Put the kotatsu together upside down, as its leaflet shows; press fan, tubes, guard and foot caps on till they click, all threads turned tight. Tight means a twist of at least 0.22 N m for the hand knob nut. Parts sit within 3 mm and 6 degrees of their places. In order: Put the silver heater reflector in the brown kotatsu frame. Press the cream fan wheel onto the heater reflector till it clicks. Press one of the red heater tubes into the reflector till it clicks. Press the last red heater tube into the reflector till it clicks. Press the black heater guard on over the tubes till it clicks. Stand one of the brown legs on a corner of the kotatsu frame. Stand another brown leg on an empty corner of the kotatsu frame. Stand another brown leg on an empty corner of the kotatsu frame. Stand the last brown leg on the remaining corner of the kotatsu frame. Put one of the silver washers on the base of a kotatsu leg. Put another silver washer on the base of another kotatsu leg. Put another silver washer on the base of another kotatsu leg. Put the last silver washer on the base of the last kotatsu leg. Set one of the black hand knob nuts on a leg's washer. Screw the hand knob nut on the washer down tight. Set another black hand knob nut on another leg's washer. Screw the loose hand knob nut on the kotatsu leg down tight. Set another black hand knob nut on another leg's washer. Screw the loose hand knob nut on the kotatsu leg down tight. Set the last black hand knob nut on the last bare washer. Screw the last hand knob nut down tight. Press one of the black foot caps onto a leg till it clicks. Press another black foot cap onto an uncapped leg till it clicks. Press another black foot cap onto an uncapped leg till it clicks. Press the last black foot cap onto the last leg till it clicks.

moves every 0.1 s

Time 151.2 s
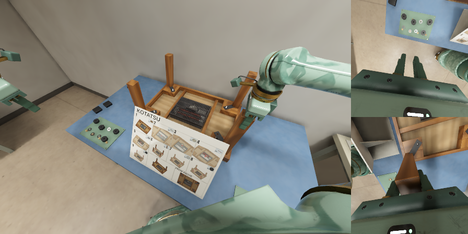C551 R566593312500600500547500588044e629540275 L378577317490598518586518453021e370537237 E485550

R500507499
R501512499
R501514500500500500504
R500513500
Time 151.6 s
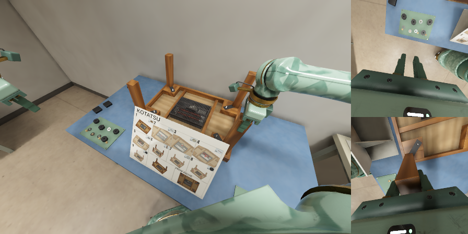C551 R567599312500600500547500588044e629541275 L378577317490598518586518453021e370537237 E485550

R500510499
hold
hold
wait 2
R500500500
